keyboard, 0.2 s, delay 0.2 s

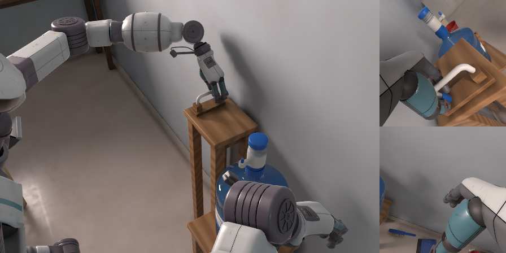R 183 676 371, 0 100 0, 93 0 36, 119, tips 21 -14 152, 30 130 154, 6 130 155. L 66 862 1114, 20 98 4, -48 6 88, 13, tips 21 -40 153, 34 -74 155, 9 -74 154. Camera 1664, -3 67 74, 100 4 0

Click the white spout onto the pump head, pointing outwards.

L> x13 thumb 1 -12 -4 index -1 4 -3 middle -1 2 -3
